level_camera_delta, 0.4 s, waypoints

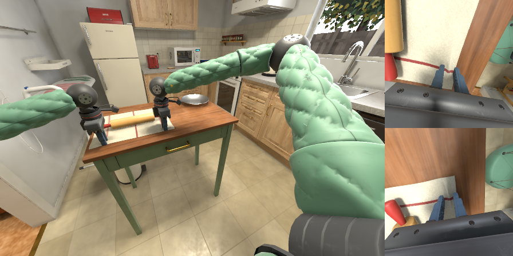R -145 367 575, 0 100 0, 44 0 -90, 22. L -398 367 456, 0 100 0, 43 0 -90, 22. Base. Camera 1241, 0 55 84, 100 0 0

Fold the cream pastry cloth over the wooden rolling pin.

R497502507500500500487 L496502507500500500487
